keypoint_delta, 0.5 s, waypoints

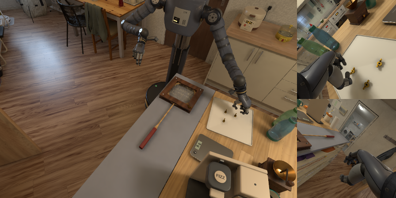R -13 804 1029, -8 93 -37, -21 -38 -90, 42, tips 15 18 124, 24 75 126, 6 75 126, -10 40 66, -22 39 59. L 671 905 689, 0 100 -1, -64 1 77, 12, tips 17 -27 107, 18 -66 108, 7 -44 74, -10 -40 66, -21 -39 60. Base. Camera 967, 5 76 64, 100 -7 0

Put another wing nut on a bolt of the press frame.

R500500500t500500500i500501500r500500500l500500500 L510510498496500504505501500t500500500i500501500m500500500r500500500l500500500 B500500500
